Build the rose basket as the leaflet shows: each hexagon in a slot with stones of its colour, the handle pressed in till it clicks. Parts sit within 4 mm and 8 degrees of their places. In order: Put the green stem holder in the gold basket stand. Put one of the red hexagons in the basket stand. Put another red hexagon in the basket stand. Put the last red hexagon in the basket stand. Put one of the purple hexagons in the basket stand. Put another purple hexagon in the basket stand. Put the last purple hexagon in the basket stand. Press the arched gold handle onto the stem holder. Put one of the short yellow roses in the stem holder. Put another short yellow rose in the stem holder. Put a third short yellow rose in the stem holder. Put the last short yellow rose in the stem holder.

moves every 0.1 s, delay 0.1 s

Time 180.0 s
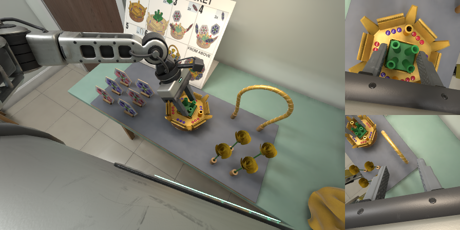C560 R578550296472585545585500552050e624534214 L510609317546586478458500409052e415552315 E519560

L499480500
L494476503
L488479507500501500470
L475485515
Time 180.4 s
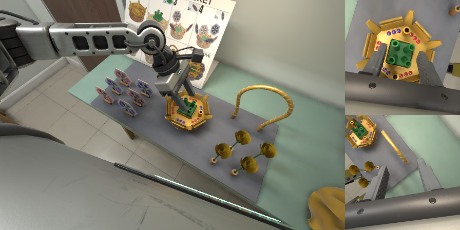C560 R578550296472585545585500552050e624534214 L508600319546586478457500410035e412548315 E519560

L464492522500502500500
L458496526
L456498526500502501500
L456499526
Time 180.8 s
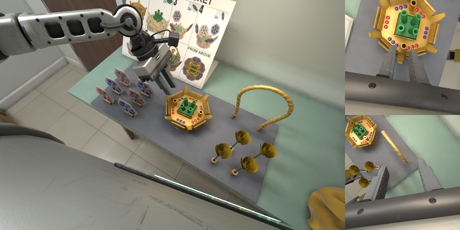C560 R578550296472585545585500552050e624534213 L490597329545586477455500411022e401544309 E519560

L456499526500502500500
L456499526500502500500
L457500526500502501500
L457501527500502501500
